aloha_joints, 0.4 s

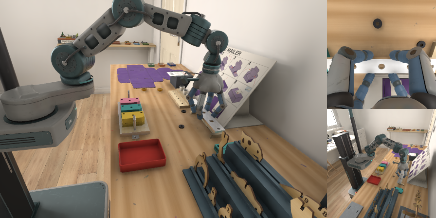R joints -28 45 44 68 0 67 -63, 674 -65 856, 0 0 -100, 69 72 0, 57, tips 0 -38 157, 38 0 157, 0 38 157, -38 0 157. Torso joints 519. Base. Camera 357 -639 1186, 23 86 -46, 97 -23 5
[-0.491, 0.787, 0.771, 1.190, 0.004, 1.178, -1.105, 0.36, 0.000, -0.038, 0.157, 0.038, 0.000, 0.157, 0.000, 0.038, 0.157, -0.038, 0.000, 0.157, 0.519, 0.000, 0.000, 0.000]

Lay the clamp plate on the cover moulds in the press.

[-0.706, 1.048, 0.413, 1.639, 0.005, 1.088, -1.152, 0.26, 0.000, -0.030, 0.155, 0.022, 0.000, 0.152, 0.000, 0.022, 0.152, -0.024, 0.000, 0.152, 0.519, 0.000, 0.000, 0.000]
